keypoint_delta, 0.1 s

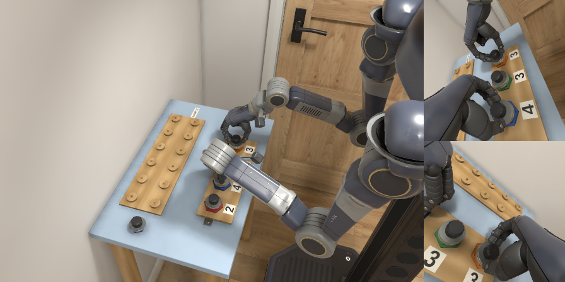R 79 879 871, 1 100 0, -95 1 30, 32, tips 16 23 125, 24 70 126, 7 70 125, -10 42 56, -22 42 51. L 27 874 711, 0 100 -1, 1 -1 -100, 31, tips 14 -24 124, 24 -70 126, 7 -70 126, -10 -42 57, -22 -42 52. Base. Camera 935, 0 72 70, 100 0 0

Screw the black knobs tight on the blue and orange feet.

R501500500504501523491500480t500499500i500500500m500500500r500498506l501498504 L500501500523499501479499500t500501500m500500500r500502505l501503505 B500500500
